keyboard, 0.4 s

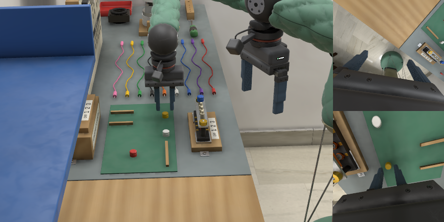R -23 753 1458, 0 100 0, -100 0 -2, 30. L 189 525 1052, 0 100 0, -41 0 91, 110. Camera 790, -1 47 88, 100 2 0

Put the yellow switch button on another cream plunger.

R> f1 s2
